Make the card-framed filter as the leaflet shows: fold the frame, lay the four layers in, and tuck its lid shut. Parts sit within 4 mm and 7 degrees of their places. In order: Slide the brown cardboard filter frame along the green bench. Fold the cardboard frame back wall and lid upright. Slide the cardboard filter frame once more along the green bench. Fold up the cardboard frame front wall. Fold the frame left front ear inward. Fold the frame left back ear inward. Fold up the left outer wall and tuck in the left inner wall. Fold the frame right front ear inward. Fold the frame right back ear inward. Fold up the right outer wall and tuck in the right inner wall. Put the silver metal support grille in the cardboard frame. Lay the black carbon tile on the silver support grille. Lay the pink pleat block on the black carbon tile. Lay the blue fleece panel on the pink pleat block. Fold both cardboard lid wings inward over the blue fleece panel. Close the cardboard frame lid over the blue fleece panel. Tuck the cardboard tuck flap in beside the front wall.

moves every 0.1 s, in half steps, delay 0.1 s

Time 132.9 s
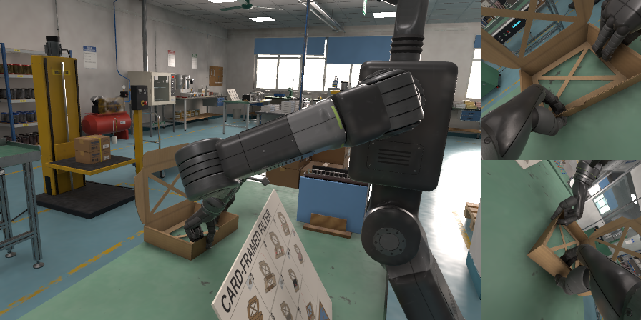C513 R486620530474597502448488415008t515544622i523567624m505567624r490540562l479540556e576542563 L479621482519598503587484454000t513461624i521451624m507450623r490457556l478459551e486540395

R492498486526500484500t505530483i499489497r500500497l500500498
R492498484526500484500t505530483i500493498m500490496l500500498
R492498484524498484500r500501497l500501498
R492496486518498490500l500501498
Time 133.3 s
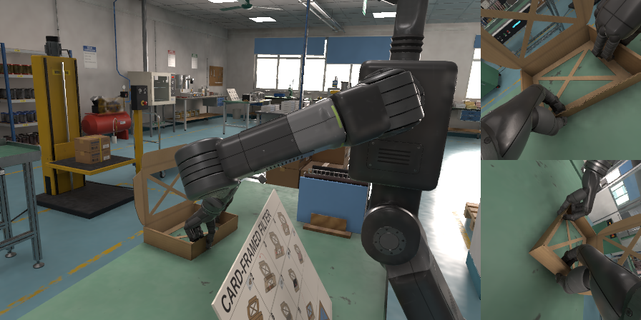C513 R486620530482597517448505415001t515546622i522562623m506562622r491540559l479540554e570536563 L479621482519598503587484454000t513461624i521451624m507450623r490457556l478459551e486540395

hold
Rm499491497r499501499l500501499
Rl500501499
Rt504530482r499501499
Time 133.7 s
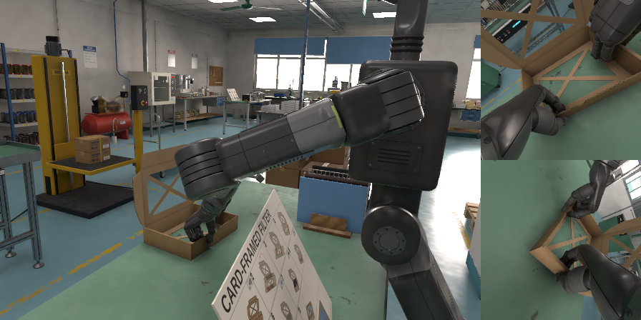C513 R486620530487596524449514415001t516546622i523562623m506562623r490541557l478541552e566534562 L479621482519598503587484454000t513461624i521451624m507450623r490457556l478459551e486540395

R494498490494500496500r500501499
R494500492486502492500
R494502494478502488500
R492504494476502486500
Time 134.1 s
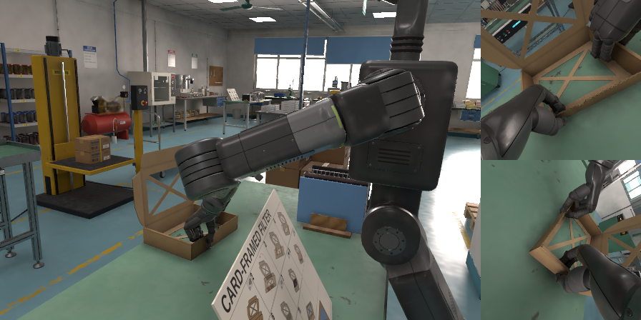C513 R486620530490598519449511415001t516546622i523562623m506562623r490542556l478542551e566535561 L479621482519598503587484454000t513461624i521451624m507450623r490457556l478459551e486540395

R492506494476502486500
R492508494476502486500
R494508494480500488500t502517492i500497499m500496498
R494508492486500492500t500501500i500501500m500501500
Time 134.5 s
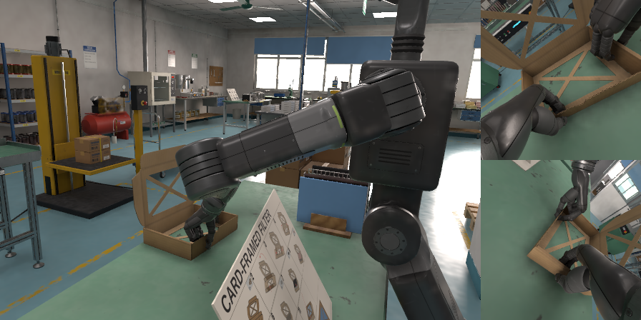C513 R486620530498600503449502414001t515545623i523561623m506561623r490543555l478542551e565540558 L479621482519598503587484454000t513461624i521451624m507449623r490457556l478459551e486540396

Rt501500499i500502500m500502500
R496510494t501501499i500503501m500503501
Rt501502498i500503500m500503500
Rt500502498i500504500m500503500
